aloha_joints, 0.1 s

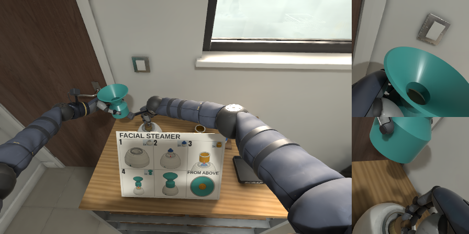R joints 73 5 -96 48 -122 42 -140, 704 10 128, 0 0 -100, 95 32 0, 7, tips 15 36 124, 24 59 125, 6 58 124, -10 40 61, -21 40 55. L joints 64 26 -68 40 137 -43 -11, 733 128 237, -9 -87 -48, -99 10 0, 72, tips 15 -6 124, 21 -93 125, 4 -94 125, -12 -95 121, -28 -90 109. Torso joints 865. Base. Head -12 45. Camera 130 -17 729, 69 -15 -71, -21 -98 0
[1.118, 0.460, -1.187, 0.692, 2.391, -0.755, -0.198, 0.75, 0.015, -0.006, 0.124, 0.021, -0.093, 0.125, 0.004, -0.094, 0.125, -0.012, -0.095, 0.121, -0.028, -0.090, 0.109, 1.269, 0.085, -1.668, 0.833, -2.136, 0.726, -2.443, 0.08, 0.015, 0.036, 0.124, 0.024, 0.059, 0.125, 0.006, 0.058, 0.124, -0.010, 0.040, 0.061, -0.021, 0.040, 0.055, 0.865, 0.000, 0.000, 0.000, -0.210, 0.786]

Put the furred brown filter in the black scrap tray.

[1.118, 0.461, -1.188, 0.693, 2.391, -0.755, -0.198, 0.60, 0.018, -0.054, 0.113, 0.021, -0.064, 0.123, 0.005, -0.078, 0.123, -0.011, -0.086, 0.122, -0.028, -0.090, 0.109, 1.307, 0.112, -1.662, 0.898, -2.128, 0.771, -2.427, 0.00, 0.017, 0.045, 0.121, 0.023, 0.052, 0.123, 0.006, 0.055, 0.123, -0.010, 0.040, 0.058, -0.021, 0.040, 0.053, 0.865, 0.000, 0.000, 0.000, -0.209, 0.783]
